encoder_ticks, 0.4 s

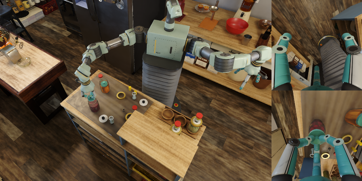R joints 84 48 -70 71 127 -128 -71, 575 -398 185, 0 0 -100, -74 67 0, 14, tips 0 -14 146, 13 8 146, -13 7 146. L joints 115 20 77 114 -82 -101 60, 163 586 281, 0 0 -100, 96 -27 0, 142, tips 0 82 147, 71 -41 147, -71 -41 147. Torso joints 384. Base. Camera 1181 175 1221, -58 -22 -79, -34 94 -1
2999,2593,1247,2854,3488,589,1242,14,0,-14,146,13,8,146,-13,7,146,3361,2281,2922,3341,1119,896,2732,142,0,82,147,71,-41,147,-71,-41,147,384,0,0,2048

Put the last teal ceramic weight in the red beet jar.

2980,2596,1254,2860,3470,606,1233,1,0,-4,141,-2,-1,137,4,-2,137,3361,2281,2922,3341,1119,896,2732,142,0,82,147,71,-41,147,-71,-41,147,384,0,0,2048
